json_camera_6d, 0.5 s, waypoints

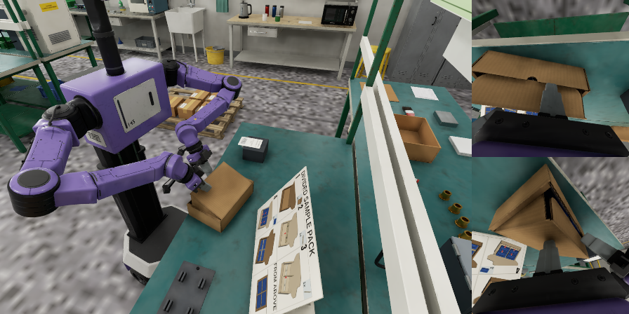R -111 117 946, 49 44 76, -54 -53 66, 0. L -110 75 1056, 42 84 34, 54 -54 65, 0. Base. Camera 820, 0 -77 -63
{"right": {"position": [-0.111, 0.117, 0.946], "rotation": [-0.690, 0.724, 0.022, -0.537, -0.531, 0.655], "gripper": 0.000}, "left": {"position": [-0.110, 0.075, 1.056], "rotation": [-0.729, 0.092, 0.679, 0.538, -0.537, 0.650], "gripper": 0.000}, "base": [0.000, 0.000, 0.000]}

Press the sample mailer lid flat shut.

{"right": {"position": [-0.116, 0.133, 0.966], "rotation": [-0.691, 0.722, 0.024, -0.537, -0.536, 0.651], "gripper": 0.000}, "left": {"position": [-0.117, 0.040, 1.051], "rotation": [-0.724, 0.102, 0.682, 0.542, -0.527, 0.655], "gripper": 0.000}, "base": [0.000, 0.000, 0.000]}
